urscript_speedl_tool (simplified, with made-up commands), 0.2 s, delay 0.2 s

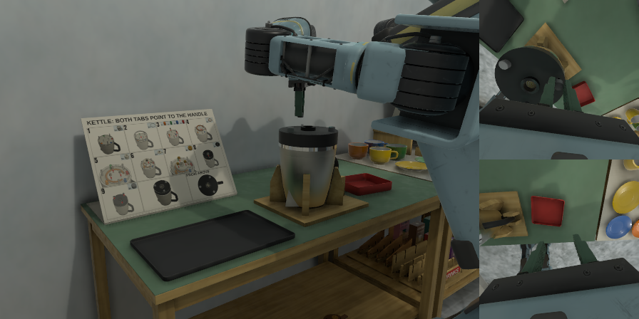R 467 93 1238, 0 100 -1, 71 0 71, 54. L 176 123 1116, 1 100 0, 32 0 95, 17. Base. Camera 395, 0 23 97, 100 0 0

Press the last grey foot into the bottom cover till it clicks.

right: speedl(in_tool([0.000, 0.000, 0.000, 0.00, 0.00, 0.00]), a=5)
right: rq_move(130)
left: speedl(in_tool([-0.006, 0.002, 0.017, 0.00, 0.00, 0.00]), a=5)
left: rq_move(231)
set_base([0.000, 0.000, 0.00])
